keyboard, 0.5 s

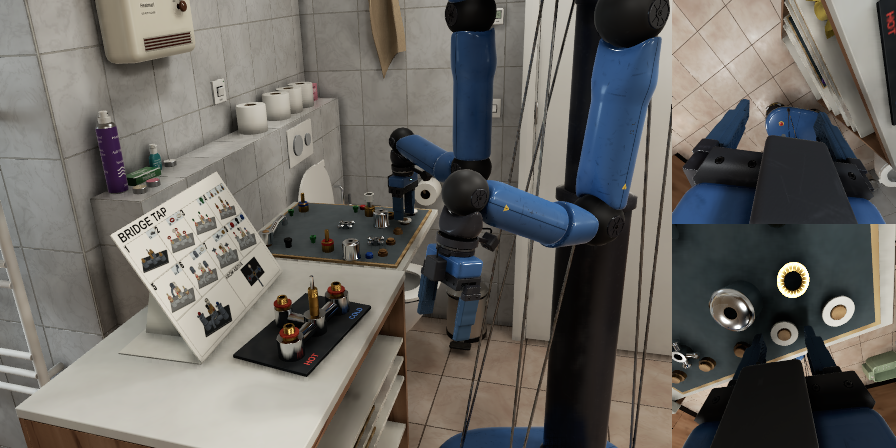R 164 645 1758, 0 100 0, 58 1 82, 56. L 147 537 924, -18 98 -9, -44 0 90, 94. Base. Camera 1564, -2 36 93, 100 7 0

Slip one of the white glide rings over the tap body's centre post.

R> f14 s1 x21
